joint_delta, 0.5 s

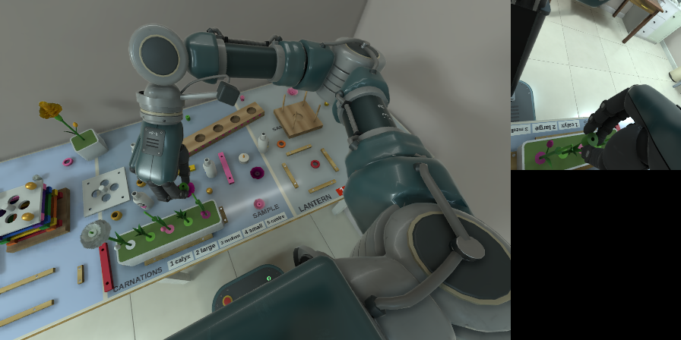R joints 80 33 -72 116 118 -84 -57, 334 20 246, 2 0 -100, -77 64 -1, 8, tips 15 35 125, 24 60 126, 6 57 125, -10 41 61, -22 40 55. Torso joints 712. Base. Head -26 60. Camera 113 -32 616, 45 -21 -87, -43 -90 0

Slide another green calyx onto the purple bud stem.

R481513500500502502483492t500506498i499497499m500499500r500500500l500500500 B500500500
